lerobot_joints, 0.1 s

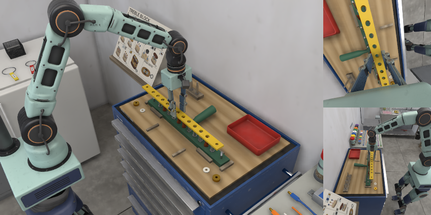R joints 9 23 -7 98 3 58 74, 507 -117 140, 1 0 -100, -100 0 -1, 32. Torso joints 439. Base. Camera -55 -866 905, 43 65 -63, 81 -58 -6
{"j1.pos": 8.5, "j2.pos": 22.9, "j3.pos": -6.7, "j4.pos": 98.4, "j5.pos": 3.0, "j6.pos": 58.4, "j7.pos": 74.1, "grip.pos": 23, "t1.pos": 439.2, "forward.pos": 0.0, "left.pos": 0.0, "turn_left.pos": 0.0}

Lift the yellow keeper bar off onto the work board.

{"j1.pos": 8.9, "j2.pos": 17.6, "j3.pos": -7.2, "j4.pos": 107.5, "j5.pos": 2.6, "j6.pos": 54.9, "j7.pos": 73.0, "grip.pos": 0, "t1.pos": 439.4, "forward.pos": 0.0, "left.pos": 0.1, "turn_left.pos": 0.0}
